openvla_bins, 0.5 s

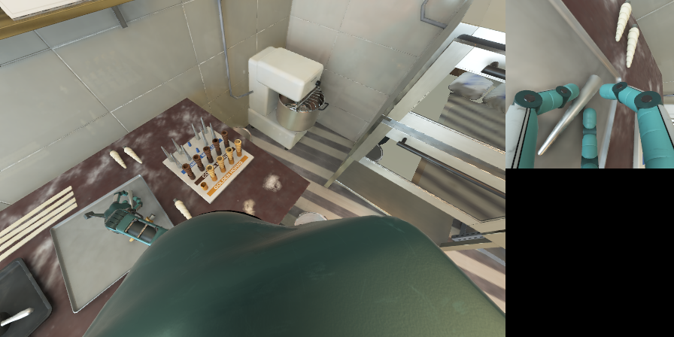R -559 136 757, -34 -38 86, 68 -73 -6, 31, tips 0 -24 153, 20 12 152, -20 12 153. Base. Camera 1534, 0 -50 -86

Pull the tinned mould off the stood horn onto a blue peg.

128 133 132 134 125 129 30 128 134 128 123 125 128 134 124 128 128 128 128
